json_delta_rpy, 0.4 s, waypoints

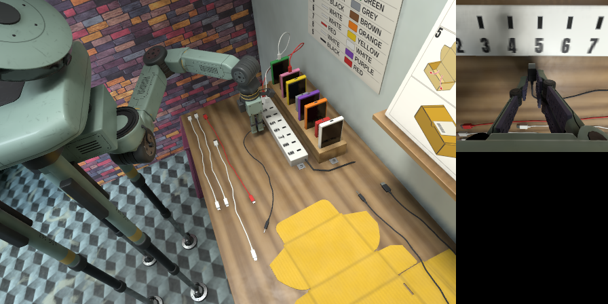R 631 75 44, 0 0 -100, 2 -100 0, 15. Base. Camera 475 -664 798, 2 66 -75, 94 -27 -20

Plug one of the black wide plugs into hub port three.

{"arm": {"position": {"x": 0.1, "y": -0.2, "z": 1.0}, "rotation": {"roll": 0.0, "pitch": 0.0, "yaw": 0.1}, "grip": 0.10}, "base": {"forward": 0.1, "left": 0.0, "turn_left": 0.0}}
